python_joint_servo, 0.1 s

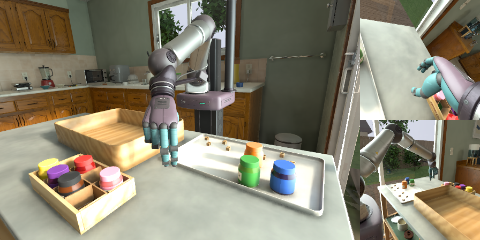R joints -35 57 -29 61 53 37 -45, 709 297 105, 1 0 -100, 82 58 1, 54, tips 15 12 124, 23 81 126, 7 82 125, -10 41 65, -21 39 59. Torso joints 661. Base. Camera 1013 546 298, -78 -56 -27, -57 82 -5
arm.servo_j([-0.619, 1.002, -0.508, 1.057, 0.934, 0.640, -0.780])
arm.gripper.move(0.054)
arm.move_thumb(0.015, 0.012, 0.124)
arm.move_index(0.023, 0.081, 0.126)
arm.move_middle(0.007, 0.082, 0.125)
arm.move_ring(-0.010, 0.041, 0.065)
arm.move_little(-0.021, 0.039, 0.059)
torso.move(0.661)
base.move(0.000, 0.000, 0.000)

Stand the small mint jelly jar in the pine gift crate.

arm.servo_j([-0.735, 0.963, -0.512, 1.136, 0.938, 0.613, -0.782])
arm.gripper.move(0.055)
arm.move_thumb(0.016, 0.011, 0.124)
arm.move_ring(-0.010, 0.040, 0.066)
